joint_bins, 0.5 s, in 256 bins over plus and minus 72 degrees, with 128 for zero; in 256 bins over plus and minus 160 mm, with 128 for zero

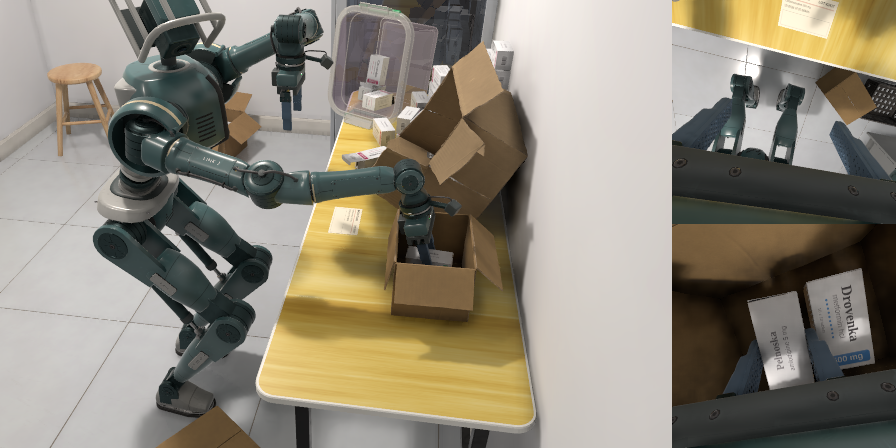R joints 80 18 -56 32 -126 81 -165, 707 -289 65, 30 -3 -95, -11 -99 0, 46. L joints 116 6 -79 90 -64 103 -91, 350 -46 279, 0 0 -100, 0 -100 0, 110. Torso joints 257. Camera 646 -1393 873, -11 83 -55, 99 14 1

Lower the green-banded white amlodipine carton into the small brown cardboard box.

126 128 127 127 128 126 128 100 128 128 128 128 128 128 128 255 128
